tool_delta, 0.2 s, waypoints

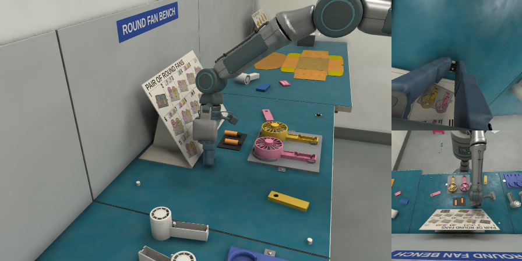R 22 574 897, -6 96 -26, -17 -27 -95, 14. Base. Camera 594, -1 46 89, 100 3 0

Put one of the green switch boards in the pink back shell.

R499501496500500500496 B499500500
